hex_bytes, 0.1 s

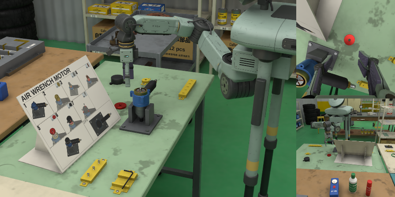R -96 766 1715, 1 100 -1, -1 1 100, 72. Base. Camera 905, -1 45 89, 100 1 0

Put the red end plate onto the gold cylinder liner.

89183290980081288B66D800800800
